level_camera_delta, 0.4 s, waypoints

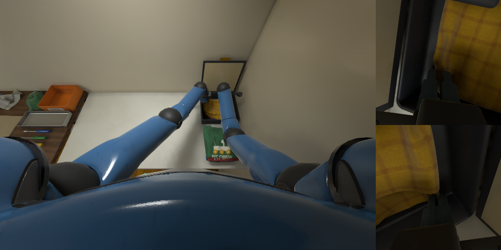R 300 747 596, 41 85 33, 0 -36 93, 3. L 141 746 596, 31 89 34, 0 36 -93, 9. Base. Head 0 63. Camera 796, 0 89 45, 100 0 0

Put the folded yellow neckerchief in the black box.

R500468505500500500516 L500469505500500500510 B500500500
